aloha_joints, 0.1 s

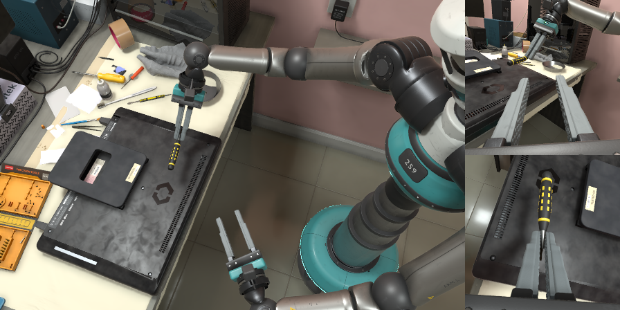R joints 15 46 13 76 70 -84 106, 449 -412 128, 46 38 -80, 79 -58 18, 6. L joints 34 5 -28 57 -72 76 -82, 435 -118 172, -10 -99 -4, -98 9 20, 36. Torso joints 277. Camera 560 174 1102, -20 -42 -88, -90 43 -1
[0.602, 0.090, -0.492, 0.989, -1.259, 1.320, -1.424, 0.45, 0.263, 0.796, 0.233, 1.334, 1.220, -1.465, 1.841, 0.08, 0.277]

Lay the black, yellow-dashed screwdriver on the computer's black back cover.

[0.601, 0.090, -0.492, 0.989, -1.259, 1.321, -1.424, 0.45, 0.390, 0.797, 0.179, 1.112, 1.215, -1.500, 1.873, 0.00, 0.277]
